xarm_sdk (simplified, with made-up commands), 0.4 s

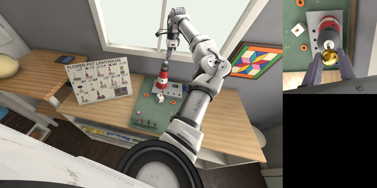R 896 60 308, 1 -1 -100, 96 26 0, 27. Base. Camera 242 24 697, 60 20 -78, 32 -95 0
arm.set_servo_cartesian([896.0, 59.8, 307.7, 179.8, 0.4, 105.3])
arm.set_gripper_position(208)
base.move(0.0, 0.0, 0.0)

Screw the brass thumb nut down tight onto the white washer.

arm.set_servo_cartesian([894.3, 67.1, 293.3, 179.8, 0.4, 105.3])
arm.set_gripper_position(2)
